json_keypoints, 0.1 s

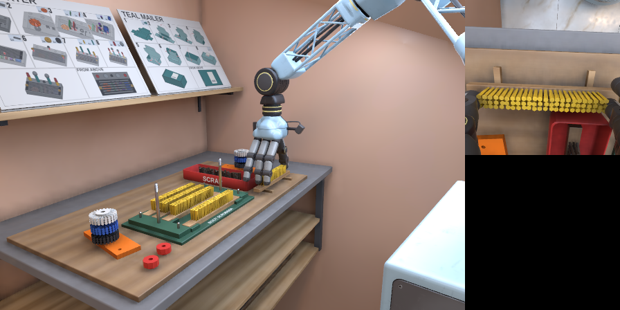R 703 -306 60, -1 0 -100, -16 99 0, 152, tips 0 -91 176, 30 94 175, 0 89 176, -30 108 169. Camera 67 575 376, 66 -72 -24, -74 -67 -2
{"arm": {"points": [703.6, -305.3, 179.6, 716.3, -390.8, 59.7, 688.8, -220.7, 59.4], "thumb": [0.0, -91.3, 176.2], "index": [30.3, 94.0, 174.8], "middle": [0.0, 88.6, 176.3], "ring": [-30.3, 108.2, 168.6]}}

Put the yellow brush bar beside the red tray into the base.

{"arm": {"points": [703.7, -303.6, 209.3, 715.4, -383.3, 89.2, 689.7, -224.0, 89.5], "thumb": [0.0, -79.3, 181.4], "index": [30.3, 93.5, 174.7], "middle": [0.0, 70.1, 181.4], "ring": [-30.3, 107.7, 169.0]}}
